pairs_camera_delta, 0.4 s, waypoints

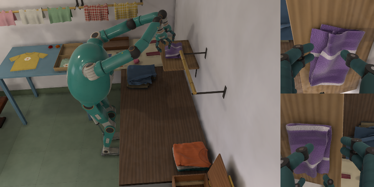R 192 -353 1833, 29 71 64, -96 24 17, 52, tips 0 -35 145, 12 34 146, -12 34 147. L 234 -433 1923, 28 71 64, 96 -23 -17, 52, tips 0 35 145, 12 -34 146, -12 -34 147. Base. Camera 2170, -5 -74 -67

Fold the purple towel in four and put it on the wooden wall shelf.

R: position x=-1 y=-17 z=-15 rotation rx=+0.0 ry=+0.1 rz=+0.0 grip=+1 thumb thumb_x=+0 thumb_y=-1 thumb_z=+0 index index_x=+0 index_y=+1 index_z=+0 middle middle_x=+0 middle_y=+0 middle_z=+0 | L: position x=-1 y=-21 z=-19 rotation rx=+0.1 ry=+0.0 rz=-0.1 grip=+1 thumb thumb_x=+0 thumb_y=+0 thumb_z=+0 index index_x=+0 index_y=+0 index_z=+1 middle middle_x=+0 middle_y=+0 middle_z=+0 | base forward=+0 left=+0 turn_left=+0.0
